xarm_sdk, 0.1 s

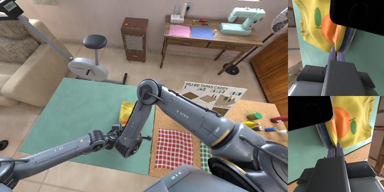R 331 -29 885, 45 -21 -86, 73 -46 50, 8. L 395 79 885, 44 -25 -86, -75 43 -50, 8. Camera 214 -28 1640, 38 -20 -90, -46 -89 0
right.set_servo_cartesian([331.4, -29.0, 885.4, 149.9, -2.9, 59.7])
right.set_gripper_position(69)
left.set_servo_cartesian([394.9, 79.3, 885.0, -149.8, 0.0, -120.1])
left.set_gripper_position(73)

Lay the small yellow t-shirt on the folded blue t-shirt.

right.set_servo_cartesian([329.3, -28.2, 884.1, 149.6, -2.9, 59.8])
right.set_gripper_position(47)
left.set_servo_cartesian([393.3, 80.1, 884.4, -149.8, 0.1, -120.4])
left.set_gripper_position(48)
